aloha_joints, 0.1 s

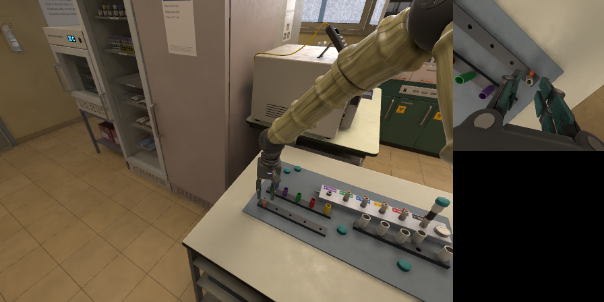R joints 133 3 21 102 -31 -38 38, 739 -63 85, 0 -1 -100, 0 100 -1, 36. Torso joints 655. Base. Camera 138 12 672, 82 11 -56, 13 -99 0
[2.313, 0.055, 0.372, 1.775, -0.541, -0.657, 0.669, 0.32, 0.655, 0.000, 0.000, 0.000]

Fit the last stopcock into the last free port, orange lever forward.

[2.308, 0.054, 0.370, 1.776, -0.542, -0.647, 0.671, 0.32, 0.654, 0.000, 0.000, 0.001]
